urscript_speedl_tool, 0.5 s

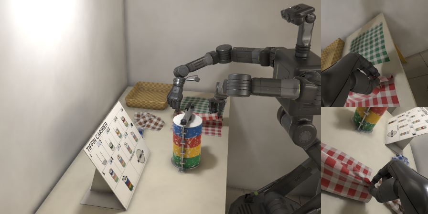R 93 875 1731, 0 100 0, -36 0 -93, 0, tips 17 38 123, 18 52 124, 6 45 63, -10 43 56, -22 42 51. L 321 875 1687, 0 100 0, 5 0 -100, 0, tips 15 -42 122, 21 -54 125, 5 -53 125, -12 -49 122, -28 -50 110. Base. Camera 954, 0 44 90, 100 0 0

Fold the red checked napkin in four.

speedl(in_tool([0.010, 0.055, 0.035, 0.00, 0.00, 0.00]), a=5) # right
rq_move(255) # right
set_thumb([0.000, 0.000, 0.000]) # right
set_index([0.000, 0.000, 0.000]) # right
set_middle([0.000, 0.000, 0.000]) # right
set_ring([0.000, 0.000, 0.000]) # right
set_little([0.000, 0.000, 0.000]) # right
speedl(in_tool([-0.014, 0.054, 0.034, 0.00, 0.00, 0.00]), a=5) # left
rq_move(255) # left
set_thumb([0.000, 0.000, 0.000]) # left
set_index([0.000, 0.000, 0.000]) # left
set_middle([0.000, 0.000, 0.000]) # left
set_ring([0.000, 0.000, 0.000]) # left
set_little([0.000, 0.000, 0.000]) # left
set_base([0.000, 0.000, 0.000])
